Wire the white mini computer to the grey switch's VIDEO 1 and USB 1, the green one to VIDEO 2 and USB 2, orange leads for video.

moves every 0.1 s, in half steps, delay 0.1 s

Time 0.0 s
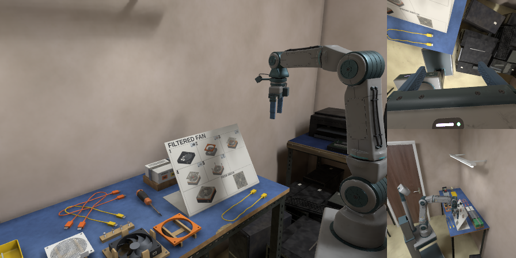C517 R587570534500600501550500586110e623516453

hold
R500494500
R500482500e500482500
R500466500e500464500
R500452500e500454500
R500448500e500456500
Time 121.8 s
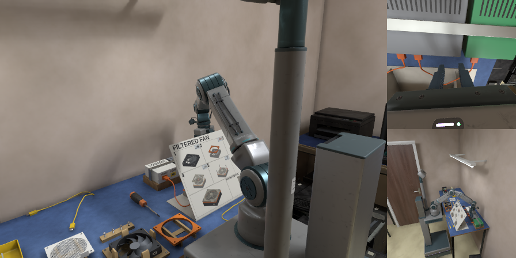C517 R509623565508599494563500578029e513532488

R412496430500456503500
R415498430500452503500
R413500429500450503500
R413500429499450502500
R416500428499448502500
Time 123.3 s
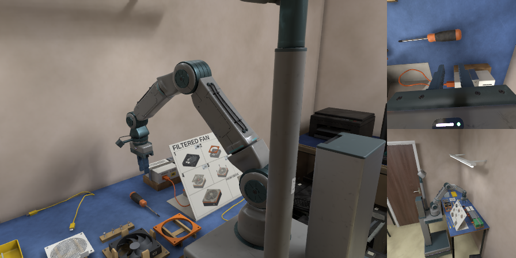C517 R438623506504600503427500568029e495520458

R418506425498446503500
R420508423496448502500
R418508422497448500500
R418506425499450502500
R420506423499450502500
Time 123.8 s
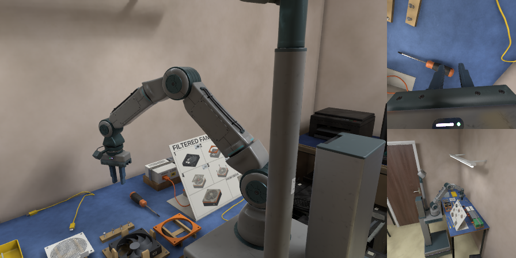C517 R416625486501600502403500525029e486526455

R418508422497454500500
R420508423497456500500
R418510425497458500500
R421514424497462500500e446552472
R431528434499468502500
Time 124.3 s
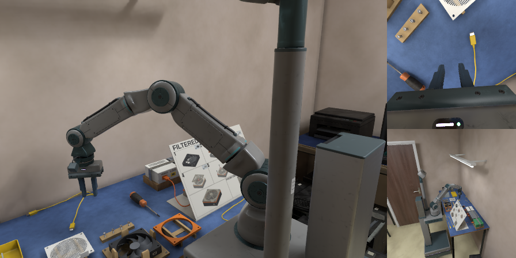C517 R394627466500600501401500484029e473538450

R445538446499474502500
R463534466499486502500
R477524481500494500500
R490512490
hold
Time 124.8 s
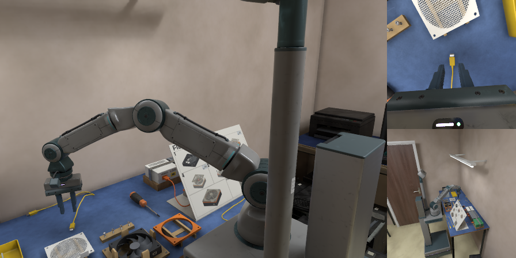C517 R383634455500600500405500468029e466547446

hold
hold
hold
hold
R498524513508504503500
R497550525515506506500
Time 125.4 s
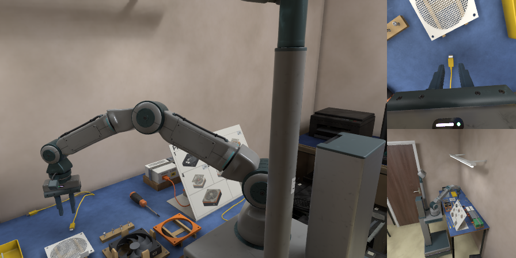C517 R383635455500600501405500468029e465548446

R497566525517508507500
R497564518515506506500
R500554510509504504500
R499540504
R499524502
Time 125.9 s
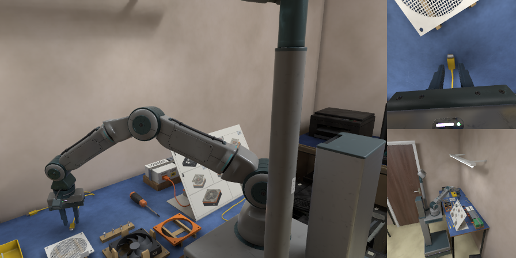C517 R382649460496599512404499473029e463552443

R500512500
hold
hold
R500504500500500500471
hold
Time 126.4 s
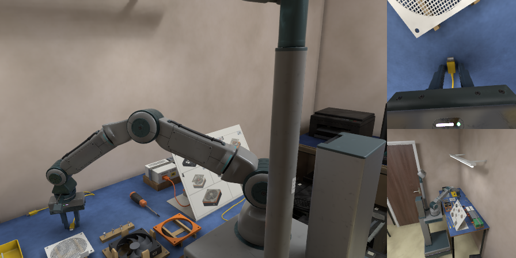C517 R382652460496599513404499473028e462553444

hold
hold
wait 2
R500472500500504500500
R506440502500512500500
R524412512500528500500
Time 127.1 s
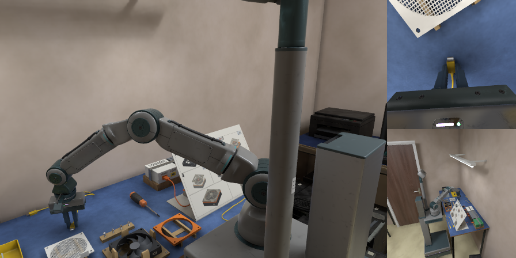C517 R382649460496599513403499475015e464550443

R543408523500544500500
R560412533501556498500
R572420537501562498500
R575424539501568498500
R575426539498570499500
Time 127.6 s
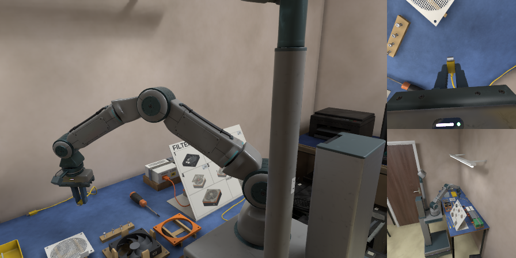C517 R396626467502599514402499521015e475532442

R574426541498566499500
R576426542500562497500e547450492
R578430543501556498500
R577438547501548498500
R579450558498538499500
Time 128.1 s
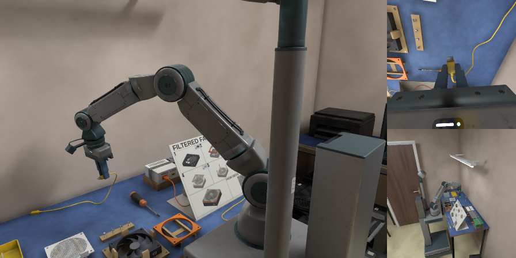C517 R414609477508599510426499567015e486520441

R580462567498530499500
R578478573500528500500
R576490576501530498500
R575500580501532498500
R574506582500536500500
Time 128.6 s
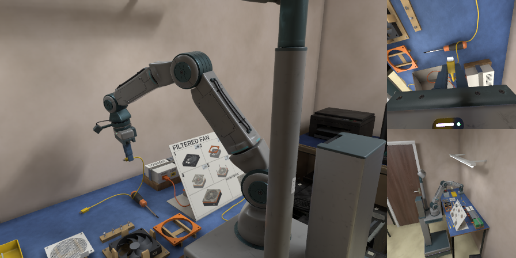C517 R435600494511599507450499587015e498513445

R574506582500538500500
R573506584500538500500
R571508583500538500500
R574512582501540498500
R575516578501540498500e505516535
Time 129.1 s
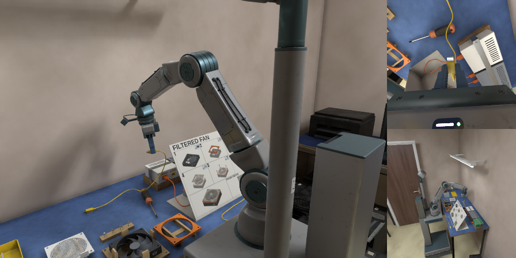C517 R455602516513599502482500598015e502513454

R577522574500538500500e503516537
R579532568500536500500
R580542564500534500500
R578552556500532500500
R577558550500528500500
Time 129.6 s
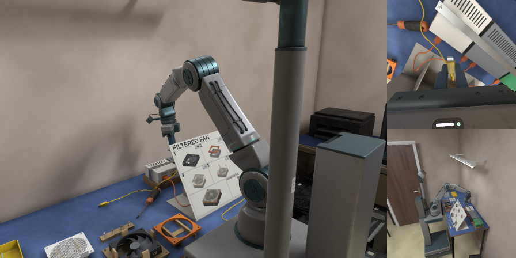C517 R477611537513599497519500598015e505519467

R578564546501522498500
R576566542500520500500
R575568539500534500500
R572566537500554500500
R562560530503568500500
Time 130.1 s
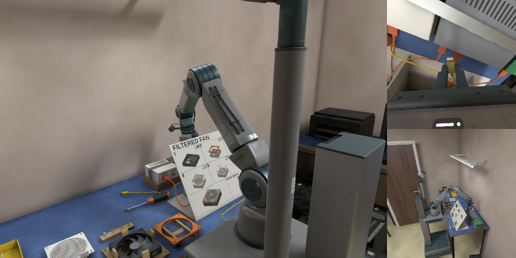C517 R496626547512599494541500591015e507525477

R548552522503568500500
R527538517500544500500
R510524517
R499512512500502500500
R497504505
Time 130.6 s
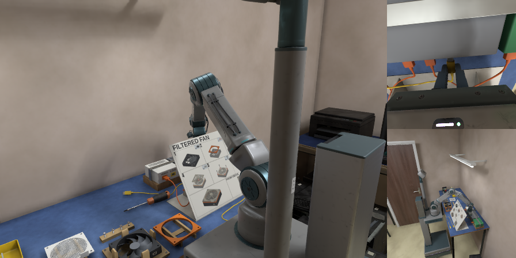C517 R506639554508599490576500565015e508534486

R499500502
hold
hold
hold
R498500503
R495500507498500499500
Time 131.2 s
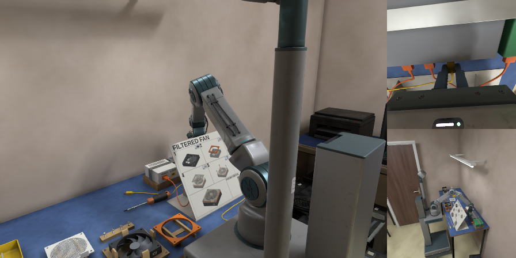C517 R506639554508599490576500565015e508534486

R494500508e490512503
R494500508
R491500509
R490500510
R487500515502500501500
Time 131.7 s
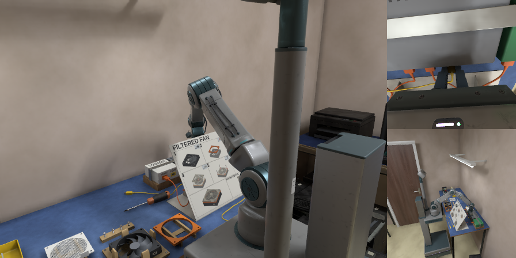C517 R505639556509599489576500565015e506537487

R484502518503500502500
R484502518505500503500
hold
hold
R483502520507500505500
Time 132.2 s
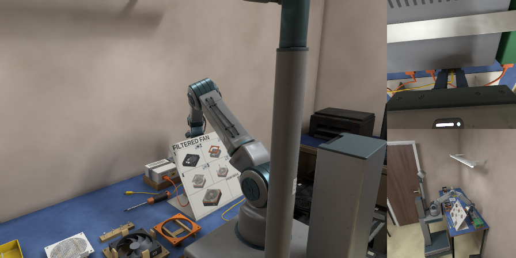C517 R504639557509599488576501565015e506538488

R481502523
R481500523507500505500
R480500525
hold
R480500525509500504500
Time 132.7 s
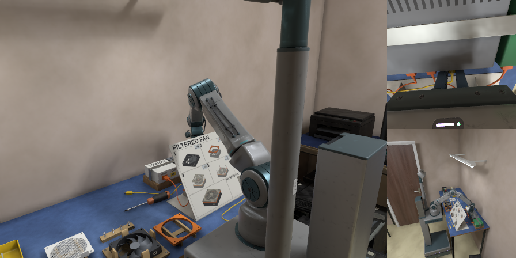C517 R503639557509599488576501565015e506539489

hold
R481500523
R492500511503500502500
R500500500503500500500
R502500497
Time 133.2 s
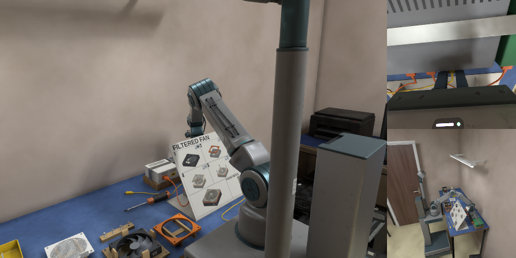C517 R503639557509599489576501565015e506538489

R502500497500500500500
hold
R500500497
R501500498500500500513
hold
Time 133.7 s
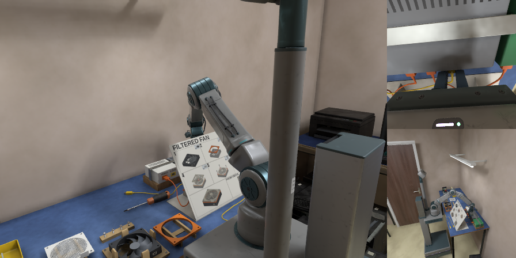C517 R504639557509599490576500565027e506537488

hold
hold
R498496499
R498472496
R494446491500502500500
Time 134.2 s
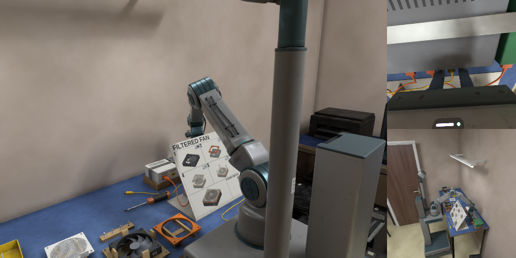C517 R504638557509599490576500565028e507537488

R475434480500508500500
R450438467503518500514
R428456456506534499500
R419472448508546499500
R418484442510556497500e454482438
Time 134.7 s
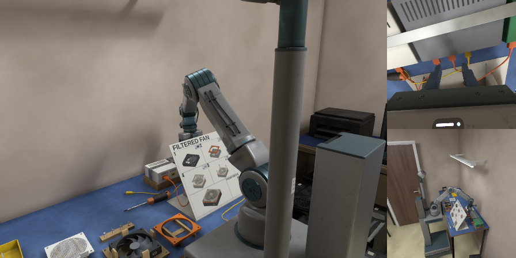C517 R490624548507599492589498545042e502527475

R420488440511562495500e450484432
R425492437511566495500e451488434
R430496436510568493500e456492434
R433498435510568493500e455500436
R432498437509568491500
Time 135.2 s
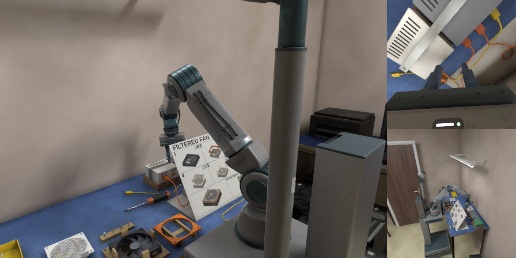C517 R472622533508600497599492493042e492525461

R433498433507568490500
R434502431506568487500
R440512423505566489500
R447520419504562488500
R460526422503552490500
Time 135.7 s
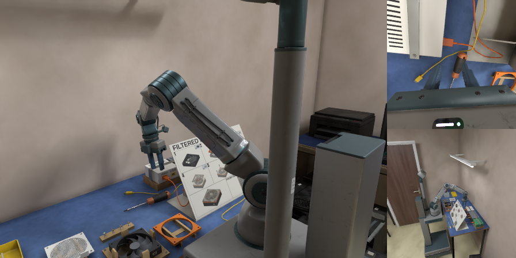C517 R455623514515599496577486437042e480528445

R467526432500540493500
R479522451501528496500
R486514468500518497500
R493508483
R499502494500502500500
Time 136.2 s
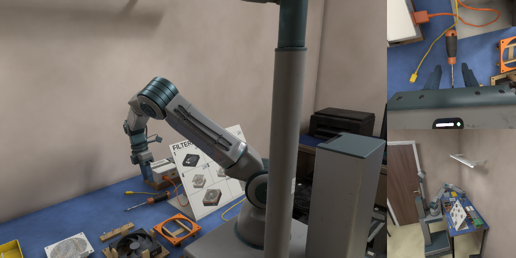C517 R448628500518598492554483418042e474532435

hold
hold
R509520504500502500503
R520540507500504500500
R529558508498508499500e485524514
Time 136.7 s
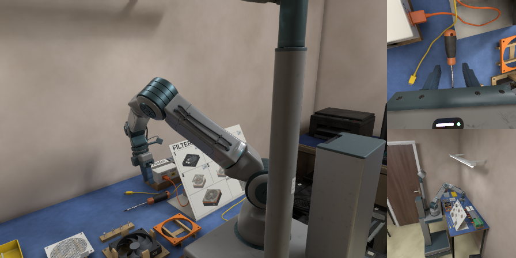C517 R449631500518598492554483417045e473532436

R530566506497510500500e482528514
R525564503500508500500e484526516
R517554500e487520511
R510542497e490518507
R505532496e493514507
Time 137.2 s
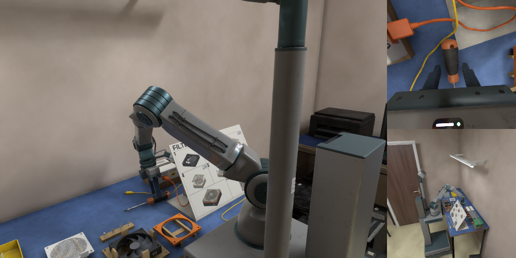C517 R455647501518598490549482414045e469539440

R504518498e495508504
R503510500e497504500
Re500502500
hold
hold
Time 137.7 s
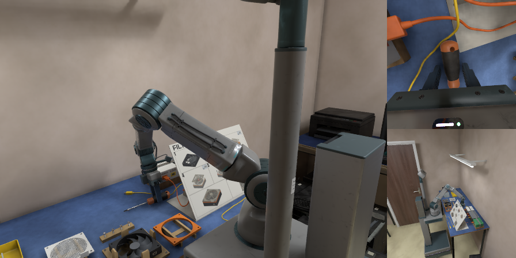C517 R456650501518598490549482415045e468541440

R501498498499500502496
hold
R500500500500500500496
hold
R500500500500500500496
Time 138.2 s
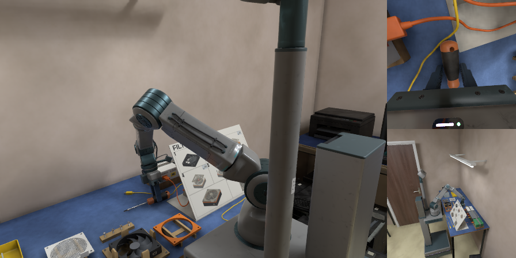C517 R456650500518598490549482415037e469540440

hold
R500500500500500500496
R500500500
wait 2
R493478495500494500500
R487458494500486500500
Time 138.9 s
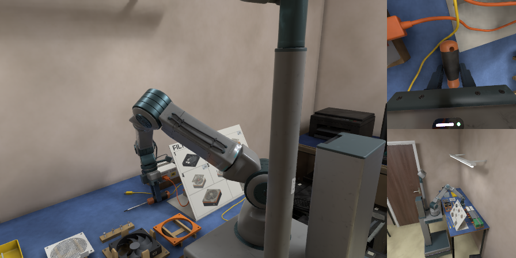C517 R456650500518598490549482415033e469540440

R485456494500466500500
R485470497500446500500
R484484498500436500500
R484488498500434500500
R484490498500434500500
